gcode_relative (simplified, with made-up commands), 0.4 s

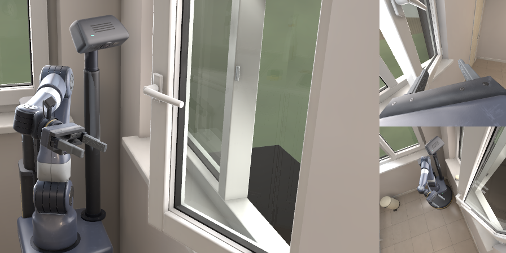R 461 42 276, 80 59 -10, 59 -78 18, 77. Camera 1878 -244 952, -86 33 -39, 34 94 5

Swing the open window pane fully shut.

G91 G1 X28.4 Y31.1 Z53.9 A-13.0 B-23.7 C15.9 S70.6
